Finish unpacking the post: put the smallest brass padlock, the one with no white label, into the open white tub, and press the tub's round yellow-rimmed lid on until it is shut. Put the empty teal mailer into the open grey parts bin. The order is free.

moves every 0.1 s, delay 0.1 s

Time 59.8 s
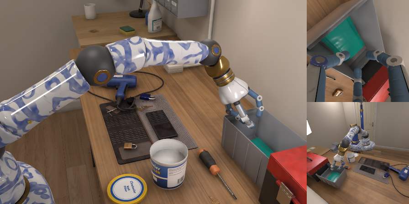C532 R571635448558581486559447439039t500473646i524514647m476513646e465579419

R452492506505505496500t500490500i509505500m491505500
R445502506505505496500
R443506505505505497500i503502500m497502500
R444507505505506498500
R444506505505506497500
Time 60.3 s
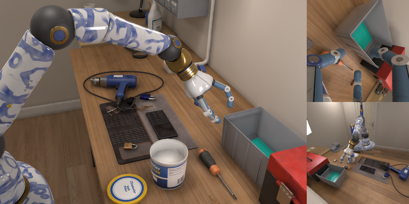C532 R546633450563577488549449429060t500462646i533519647m467519646e444556418

R444506506504506497500
R444506506504505497500
R445506506504505497500
R445506506505506497500
R445506507505506497500
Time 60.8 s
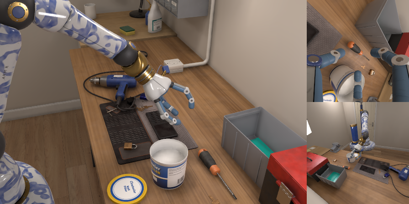C532 R517635453567574489539453421060t500462646i533519647m467519646e424544417

R445507507504505497500
R445507507504505497500
R444506507504506496500
R445506506504506496500
R446508507504505497500
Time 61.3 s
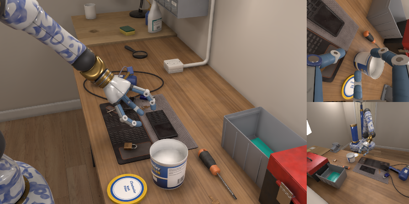C532 R488638456571570489527458413060t500462646i533519647m467519646e410540414

R451516506504505497500
R459525505503505497500
R474533504502503498500
R488536502
R497530501500501500500
